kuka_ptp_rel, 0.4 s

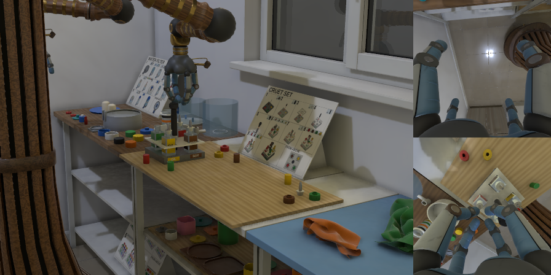R joints 19 66 -99 103 64 -87 -92, 553 74 227, 1 0 -100, -100 4 -1, 24, tips 0 -22 179, 22 -1 179, 0 22 179, -21 0 179. L joints 21 68 101 131 -66 -97 -21, 111 655 309, 0 0 -100, 66 -75 0, 195, tips 0 110 179, 110 0 179, 0 -110 179, -110 0 179. Torso joints 559. Base. Camera -548 -2062 698, 48 84 -25, 87 -49 0

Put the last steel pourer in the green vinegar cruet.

R: PTP_REL {A1 9.39, A2 1.82, A3 -0.97, A4 5.64, A5 1.53, A6 -0.86, A7 -0.42}
L: PTP_REL {A1 0.04, A2 0.00, A3 -0.01, A4 -0.05, A5 -0.01, A6 0.00, A7 0.01}
